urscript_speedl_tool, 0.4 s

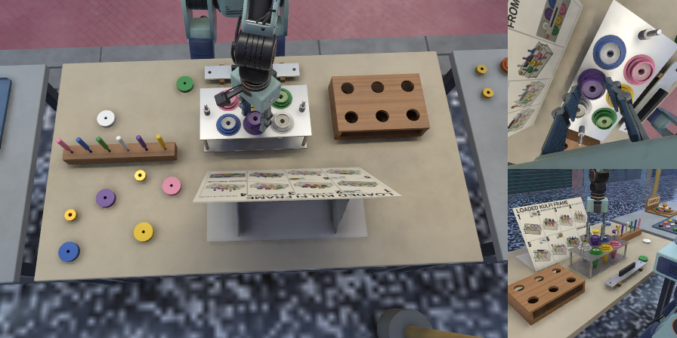R 9 883 436, 0 100 1, -72 0 70, 50. Base. Camera 1022, 1 95 32, 100 -1 0

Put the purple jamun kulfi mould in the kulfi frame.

speedl(in_tool([0.001, 0.000, 0.046, 0.00, 0.00, 0.00]), a=5)
rq_move(176)
set_base([0.000, 0.000, 0.000])
